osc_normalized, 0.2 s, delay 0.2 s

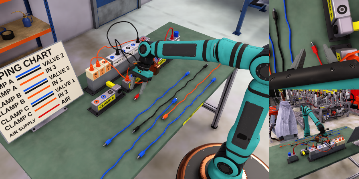R 591 161 60, -5 43 -90, 99 13 0, 53. Base. Camera -70 816 908, 53 -51 -67, -70 -72 0

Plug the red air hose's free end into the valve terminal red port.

[-0.001, -0.009, -0.080, 0.000, 0.000, 0.000, 0.50, 0.000, 0.000, 0.000]
